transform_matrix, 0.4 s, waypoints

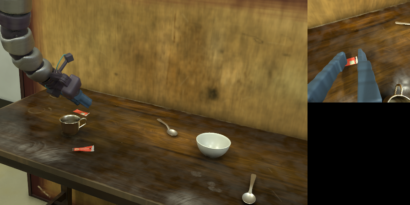R 545 453 55, 69 31 -66, 49 -86 11, 36. Camera 306 -834 592, 34 86 -37, 94 -34 6
matrix: 0.533 0.492 0.688 0.545 0.401 -0.863 0.307 0.453 0.745 0.112 -0.657 0.055; gripper: 0.036

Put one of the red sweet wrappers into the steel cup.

matrix: 0.530 0.498 0.686 0.545 0.402 -0.860 0.313 0.463 0.747 0.110 -0.656 0.046
